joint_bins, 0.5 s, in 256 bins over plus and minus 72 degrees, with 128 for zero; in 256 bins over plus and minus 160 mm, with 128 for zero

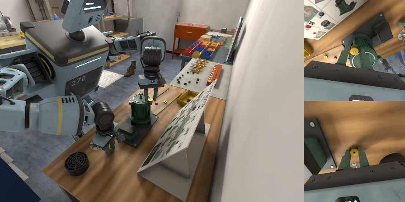R joints 133 46 -119 110 -88 69 -125, 484 -240 16, 1 0 -100, 10 -100 0, 23. L joints 133 7 -94 71 -76 92 17, 554 -4 177, 0 -1 -100, -73 -68 1, 32. Torso joints 377. Base. Camera 821 -518 579, -37 73 -58, 88 47 4

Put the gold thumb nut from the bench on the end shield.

131 129 130 129 131 132 127 37 131 128 130 126 130 131 127 74 128 128 128 128
